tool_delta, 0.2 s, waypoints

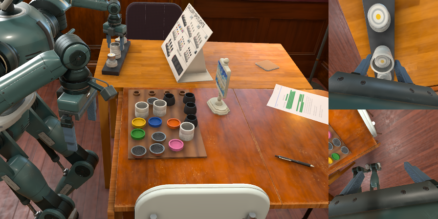R -172 519 628, 1 100 0, -20 0 -98, 110. L -216 749 1598, 0 100 1, 93 0 -37, 61. Base. Camera 838, 3 58 81, 100 -5 0

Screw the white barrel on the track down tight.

R500500500 L500500500499500444500 B500500500
